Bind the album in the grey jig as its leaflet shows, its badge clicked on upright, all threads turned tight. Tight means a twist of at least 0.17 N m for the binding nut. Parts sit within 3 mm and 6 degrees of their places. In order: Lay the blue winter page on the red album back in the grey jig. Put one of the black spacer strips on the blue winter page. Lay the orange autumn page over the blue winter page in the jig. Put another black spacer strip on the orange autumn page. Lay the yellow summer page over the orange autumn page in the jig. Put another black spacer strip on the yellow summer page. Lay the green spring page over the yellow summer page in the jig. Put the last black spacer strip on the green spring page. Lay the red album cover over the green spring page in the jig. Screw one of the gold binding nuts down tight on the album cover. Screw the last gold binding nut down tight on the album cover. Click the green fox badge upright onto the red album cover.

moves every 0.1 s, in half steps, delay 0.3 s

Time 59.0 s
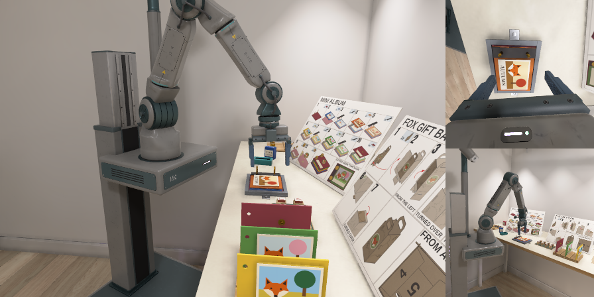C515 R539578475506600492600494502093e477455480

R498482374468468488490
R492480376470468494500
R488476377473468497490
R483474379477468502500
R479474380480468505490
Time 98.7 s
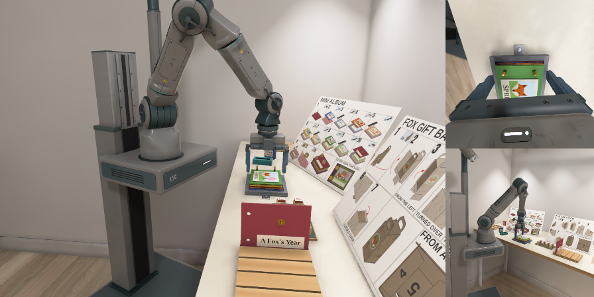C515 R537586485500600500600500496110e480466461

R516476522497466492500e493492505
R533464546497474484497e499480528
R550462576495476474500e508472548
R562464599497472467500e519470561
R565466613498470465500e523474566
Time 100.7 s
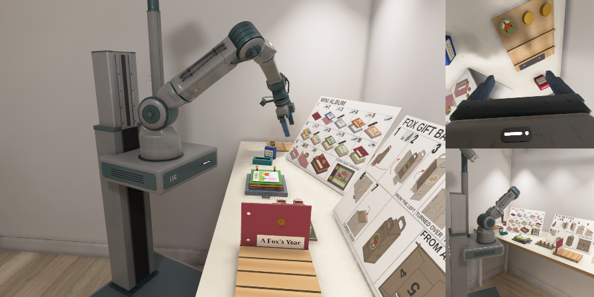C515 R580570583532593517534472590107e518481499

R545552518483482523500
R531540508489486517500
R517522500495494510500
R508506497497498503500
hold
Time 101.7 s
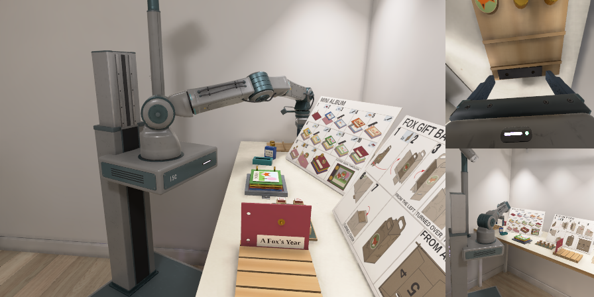C515 R595589594500600500515500599107e534519533

R498518501
R498522501
R501520502
R500512500
R499504498500498500487
hold
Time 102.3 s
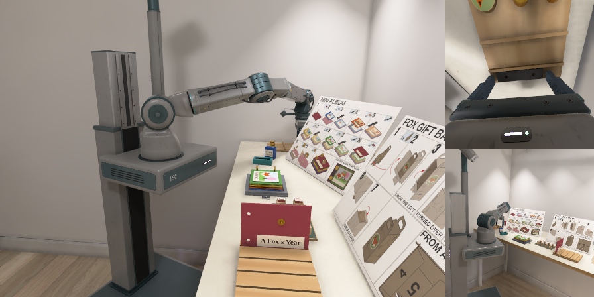C515 R595592594500600500515500599107e534520532

hold
hold
R500498500
R500480500
R499458498502502499490
R493444492506510492500e495452457
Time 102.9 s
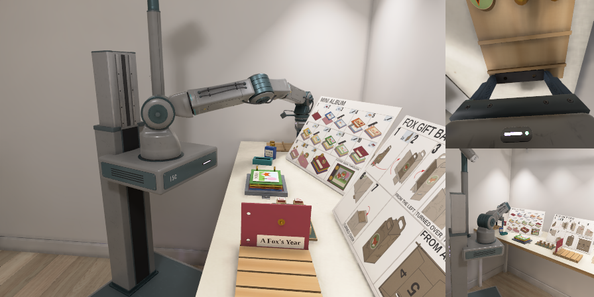C515 R595594594500600500515500599100e534520532

R482442485512518481500e494426424
R469442471519526474500e481402398
R458442460522530471500e464390392
R449442446525534470500e445380397
R441442434528538471500e421372407
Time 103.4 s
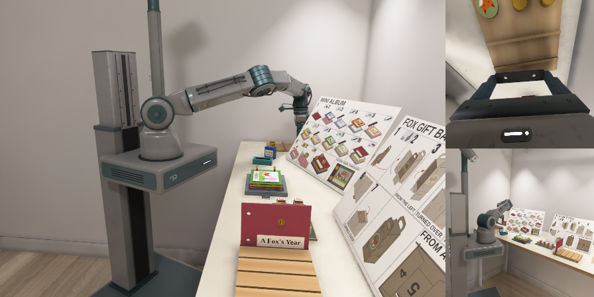C515 R594583593508600504521494598099e533510524

R434448420526540476500e406380425
R435460411522540484500e398394445
R440474402519540493500e403412458
R443486393514542504500e411432464
R451500386510542509500e425450467
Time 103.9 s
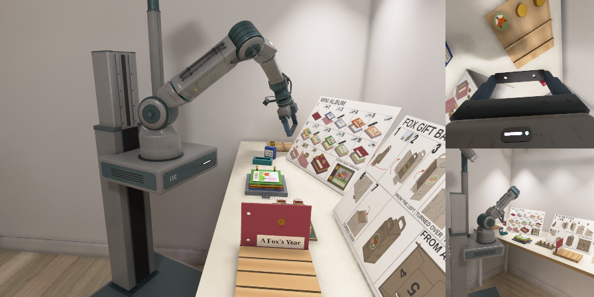C515 R580567577539590519546463581099e515477498

R458514386507542513500e437466471
R464526385507542513500e451478475
R468536384505542513500e464486477
R466540387504542518500e480498467
R461544391503542527500
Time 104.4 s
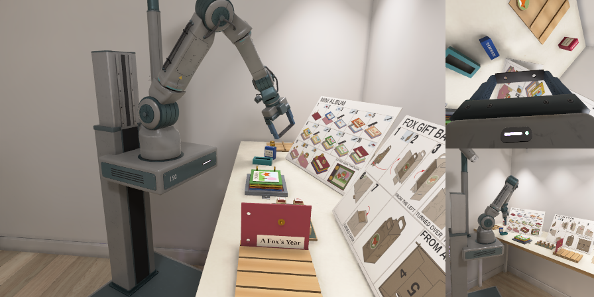C515 R565565548544589514572455553099e492460488

R450542393502542535500
R434534398501542540500e487520439
R428522409501540538500e478516444
R429514419501536534500e474508456
R445508439503528527500e478506467
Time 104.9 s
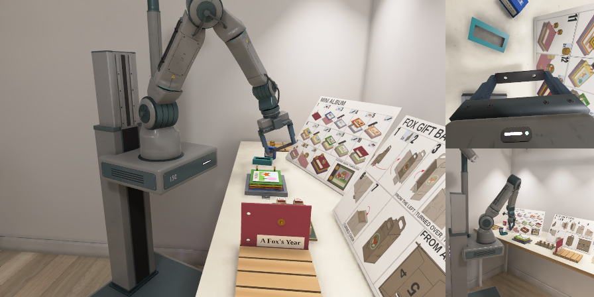C515 R553577514525597501596476514099e485461474

R466508457502520516500e489506476
R485506476501512508500e497506486
R495502491499504504500
R499500498
hold
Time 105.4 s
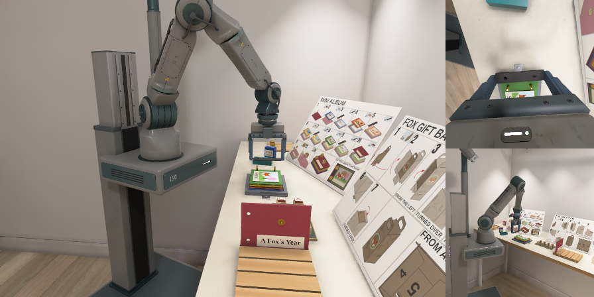C515 R539580497502600500599498487099e480462466

hold
R499500492497500499500
R496502478492500501500
R496502470490500501500
R498500469488500502500
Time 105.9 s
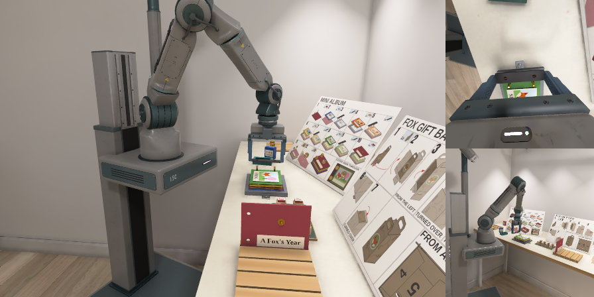C515 R538580496500600500599500486099e481463466

R498500475492500501500
R497502484
R497502491
R499502498
R501506502
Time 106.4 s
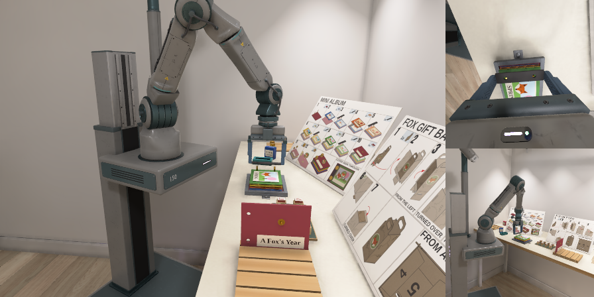C515 R537581489499600492599500486099e480461468

R500512500
R500518500
R500520500
R500516500
hold
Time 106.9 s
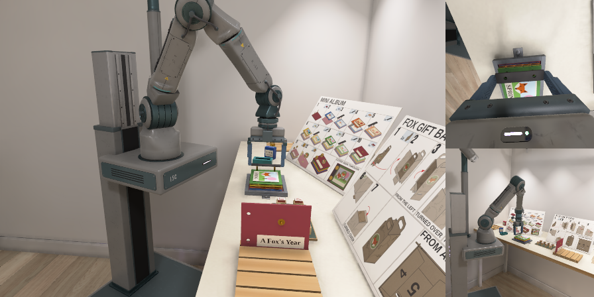C515 R537583488499600492599500485099e482463467

hold
hold
R500502500504500499500
R500504500510500499500e491510475
R500504500512500498500
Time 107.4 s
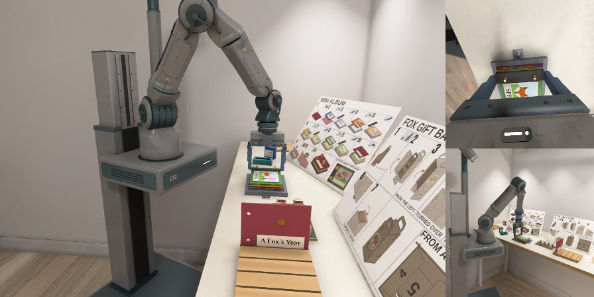C515 R537585488499600492599500486099e483463467

R500504500510500499500
R500502500506500500500
R500502500502500499510
R500500500
hold
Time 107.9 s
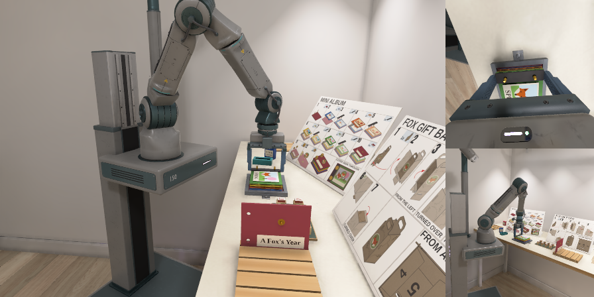C515 R537586488500600500599500486099e481465462

hold
hold
R500500500500492500500
R500496500500482500500
R500492500500468500500
R500490500500458500500e490512478
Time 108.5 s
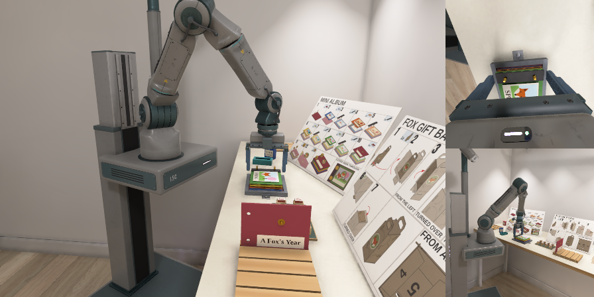C515 R537586488500600500599500486109e481465462

R499490498500454500500
R501486496500454500500
R503476484496464495500
R508468461490474489489
R514474425483474483500e455480499
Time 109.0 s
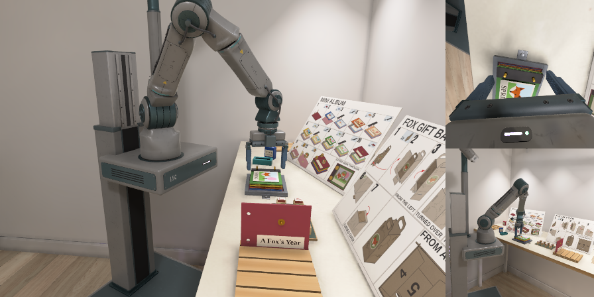C515 R537585488500600500599500517109e479467458

R520486393477472478486e454486495
R520494376474470475500e455486499
R514494372470468475487e459484504
R506490373470468481500e460488499
R498484374473468488486e458496494
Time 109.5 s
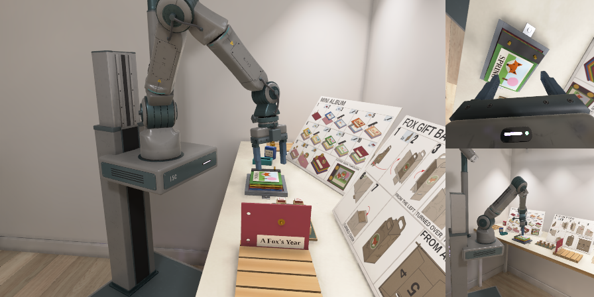C515 R540579473513599489589493545085e469464457

R488474377477468495500e449500486
R481464380483468500486e438502480
R473456387485468501500e423508474
R468450392489466500487e410522466
R462448399497466503500e399546447
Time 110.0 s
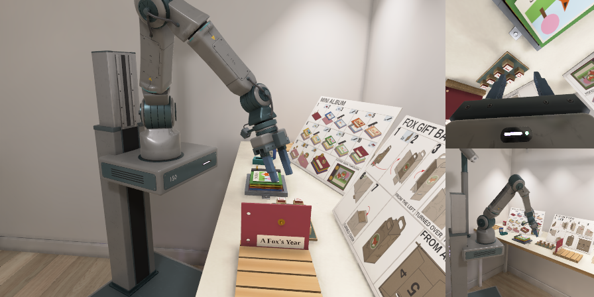C515 R541575438533590473570497572058e457462455

R461450401505466507500e398570432
R462458399505464502500e408586433
R465464396502464495500e422592441
R469478394500466489500e440596445
R475496399498468488500e459596449
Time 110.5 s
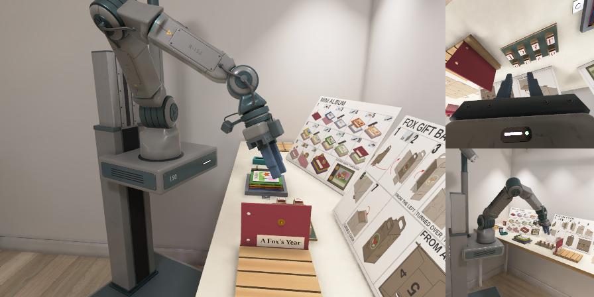C515 R530560406538590481542502591031e427477439

R484518425496474489500
R494528458497482492500
R498520484499492496500
R501508496
hold
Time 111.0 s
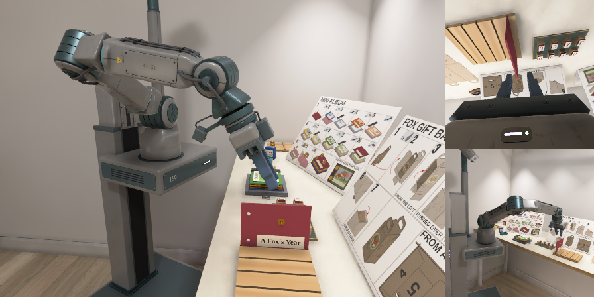C515 R523559382550587493515499599031e417499427

hold
R501512502
R501526502
R503536501
R503542501
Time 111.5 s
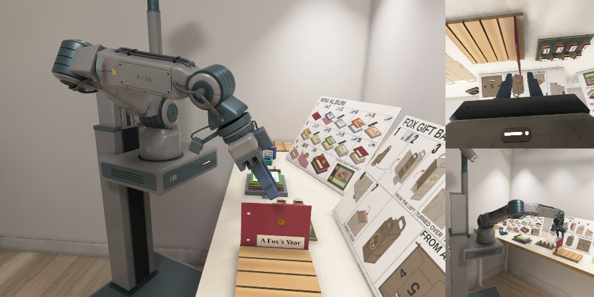C515 R523561381551586494513500599031e417500427

R501538502
R501528502
R500514500
R500504500500500500470
hold
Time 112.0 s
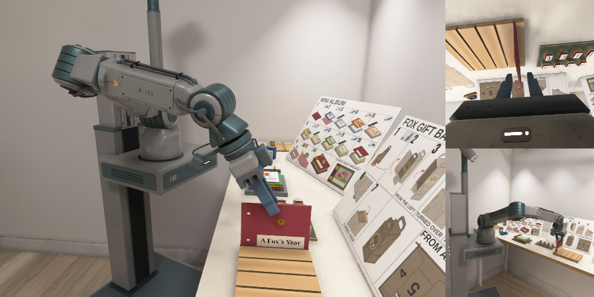C515 R523570381550586494513500599031e417503425

hold
hold
R501496502
R500480500e496498501
R501460502500502500500e496484508
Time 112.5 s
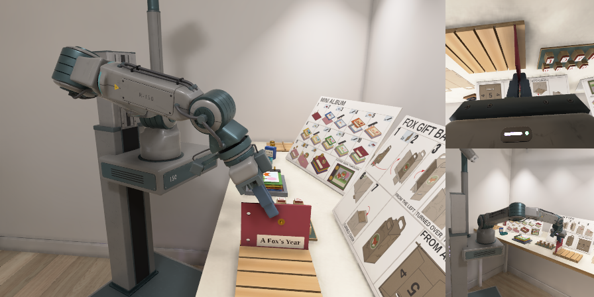C515 R523572381550586494513500599003e417504425

R503450508494512500500e499452522
R505450520488524502500e510418539
R508462540483536506500e530382561
R507480557478544510500e563356584
R507496568479546512500
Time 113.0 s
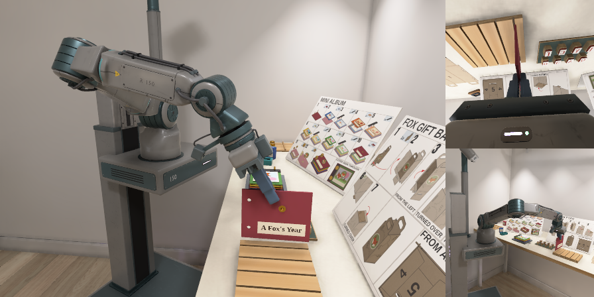C515 R523563382550586488519503598003e417499427

R502508571481548511500
R495516570481548513500e612418588
R491516571482548515500e595458558
R489520570483550517500
R486522569483550519500
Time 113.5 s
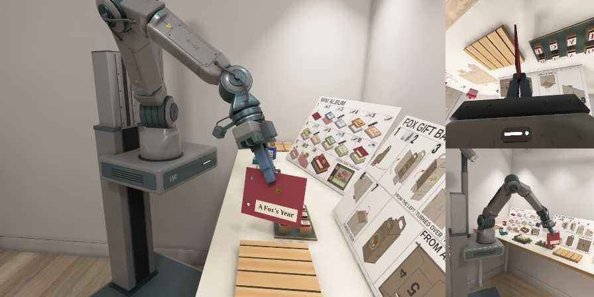C515 R525561401527583452558526577003e442461454

R485524571486548520500
R482526574488548521500
R482530574489548523500e589542481
R481532572492548524500e591552476
R480538564495546523500
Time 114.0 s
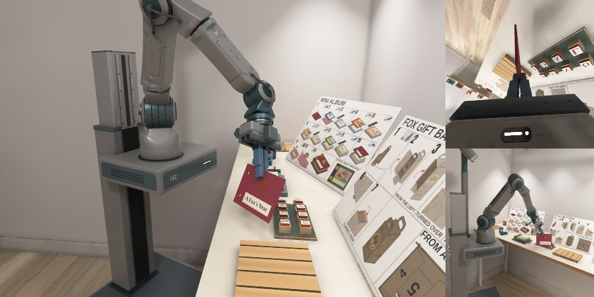C515 R522566418492577436578545545003e460460458

R484540552497540520500
R490534531497528516500
R495524515500518511500
R496512506
hold
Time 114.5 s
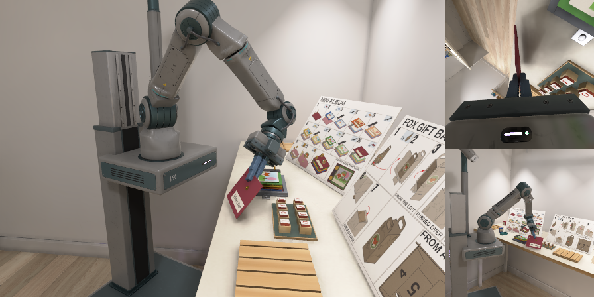C515 R517577435451567443577563508003e486475453

hold
hold
R500502500500500500540
R500500500500500500540
R500500500500500500535
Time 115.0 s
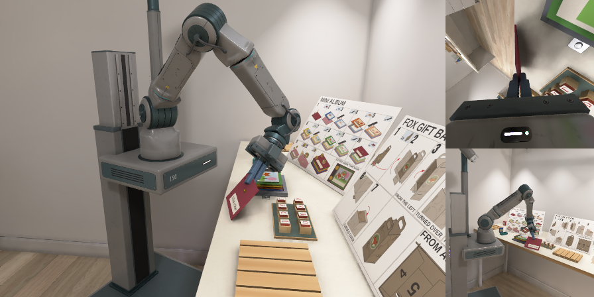C515 R517578436448566445576564505003e488477453

hold
hold
hold
R500502500500500500527
R504510501
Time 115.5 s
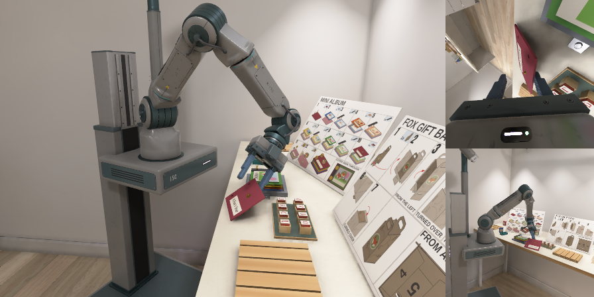C515 R517578436448566445576564505056e488477453

R511518500500500500528
R513522502
R515520505
R515508512503502497500e507510495
R514492516506502494500e491496499
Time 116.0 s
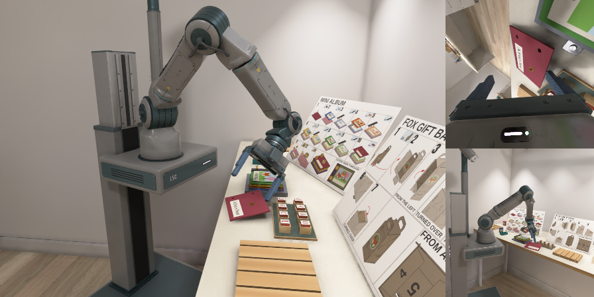C515 R518581436448566445576564505110e490479452

R507482513512504485500e470478498
R503482508516506479500e449468495
R496494506521508476500
R493508509523508475500
R489516510522508473500
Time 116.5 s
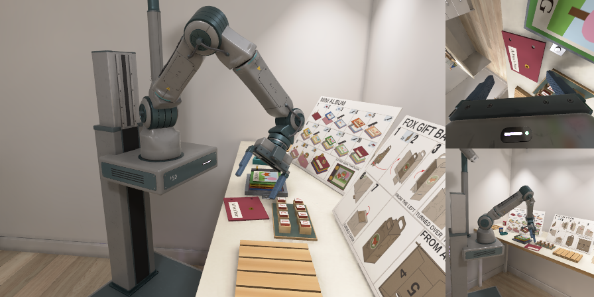C515 R521580439453575453582556507110e486477451

R486520509522508473500
R486520509523508475500e437492478
R487520511523508475500e436498476
R487522511522508473500e437498478
R489520510522508473500e435500478
